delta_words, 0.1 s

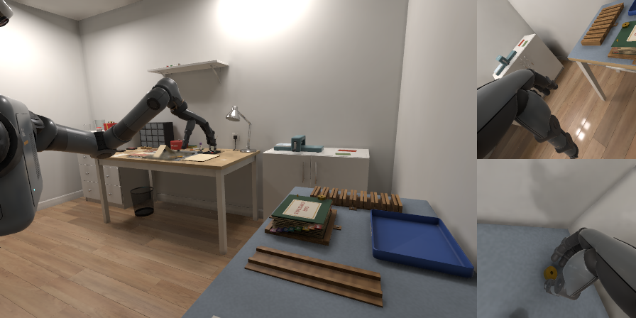R 1 320 -256, 0 100 0, 31 1 -95, 34, tips 17 22 123, 26 72 124, 6 72 124, -13 40 67. L -152 116 913, 0 100 0, -82 0 -58, 96, tips 17 13 122, 29 -106 123, 6 -107 125, -18 -107 121. Base. Camera 348, -1 19 98, 100 3 0

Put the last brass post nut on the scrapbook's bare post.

R down 3t500500500i500500500m500500500r500500500 L right 0 B500500500
